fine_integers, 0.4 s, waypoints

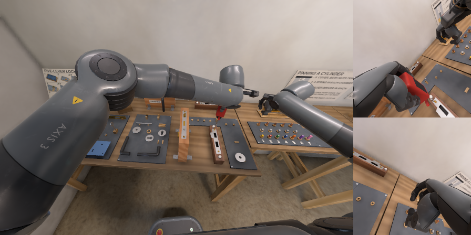R 589 -525 162, 0 0 -100, 92 -39 0, 8, tips 18 29 108, 25 63 109, 6 44 75, -13 40 66. L 570 -272 231, 0 0 -100, -91 41 0, 35, tips 16 -21 123, 26 -72 124, 6 -72 125, -14 -43 56. Base. Camera 132 -7 611, 70 -5 -71, -7 -100 0
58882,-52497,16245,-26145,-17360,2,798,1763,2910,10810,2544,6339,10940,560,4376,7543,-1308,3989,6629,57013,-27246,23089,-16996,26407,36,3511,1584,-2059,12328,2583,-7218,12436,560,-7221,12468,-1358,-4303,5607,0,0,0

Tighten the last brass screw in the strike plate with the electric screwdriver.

58799,-52452,16331,-26152,-17365,-5,837,1772,2916,10810,2545,6247,10934,560,4372,7562,-1328,4001,6568,57031,-27293,23007,-17029,26375,-19,2018,2366,-6692,10209,2490,-4698,11567,560,-4868,11563,-1347,-4298,5604,56,0,1
